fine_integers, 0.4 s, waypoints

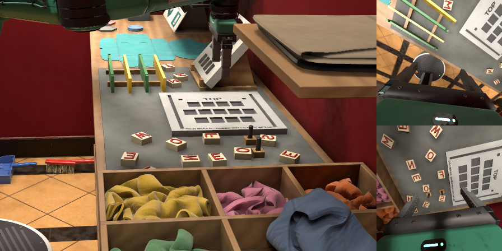R 566 -585 227, 3 4 -100, 37 93 5, 110. L 492 -99 283, 0 0 -100, 0 -100 0, 110. Base. Camera -250 -1805 636, 48 80 -37, 87 -50 4
56590,-58464,22721,5931,30667,714,11000,49162,-9918,28288,-31398,-8,26,11000,0,0,0

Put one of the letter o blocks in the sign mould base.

58686,-67961,12527,8734,30223,67,11000,49169,-9913,28284,-31409,-13,15,11000,0,0,0
